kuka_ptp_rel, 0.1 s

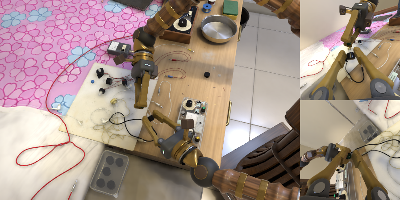R joints 127 40 -10 79 63 -70 111, 548 -374 121, 50 81 -32, 17 -46 -87, 11. L joints 84 -20 64 38 42 -26 52, 539 -322 104, 17 -98 -12, -98 -16 -11, 21. Torso joints 126. Camera 703 -27 731, -26 -47 -84, -88 48 0

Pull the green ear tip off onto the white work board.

R: PTP_REL {A1 0.55, A2 -0.43, A3 -0.66, A4 0.07, A5 0.01, A6 1.01, A7 0.33}
R: GRIP(7.0)
L: GRIP(9.3)
